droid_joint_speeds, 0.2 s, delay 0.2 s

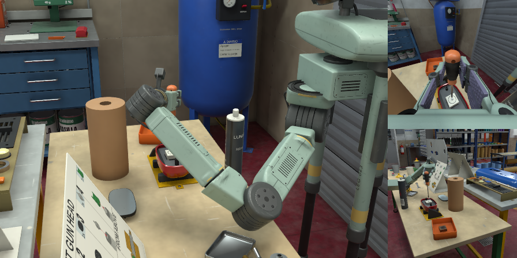R joints -51 71 54 104 36 86 49, 604 -132 263, -40 -88 -26, -91 42 0, 30. Torso joints 619. Base. Camera 805 1086 690, -20 -90 -39, -98 21 1

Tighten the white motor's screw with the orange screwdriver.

[0.00, -0.02, 0.02, 0.00, 0.02, 0.01, 0.02, 1.00, -0.002, 0.000, 0.000, 0.00]
